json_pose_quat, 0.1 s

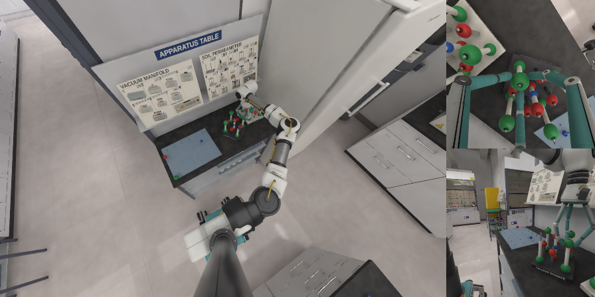R 626 -516 154, -1 1 -100, -39 92 2, 34, tips 0 -25 199, 20 11 199, -20 11 199. Base. Camera 36 -40 1112, 39 -19 -90, -45 -89 0
{"arm": {"position": [0.626, -0.516, 0.154], "rotation": [0.002, 0.196, -0.980, -0.008], "gripper": 0.034, "thumb": [0.000, -0.025, 0.199], "index": [0.020, 0.011, 0.199], "middle": [-0.020, 0.011, 0.199]}, "base": [0.000, 0.000, 0.000]}

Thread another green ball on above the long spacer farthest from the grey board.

{"arm": {"position": [0.626, -0.511, 0.183], "rotation": [0.001, 0.196, -0.981, -0.008], "gripper": 0.046, "thumb": [0.000, -0.031, 0.199], "index": [0.026, 0.015, 0.199], "middle": [-0.027, 0.015, 0.199]}}
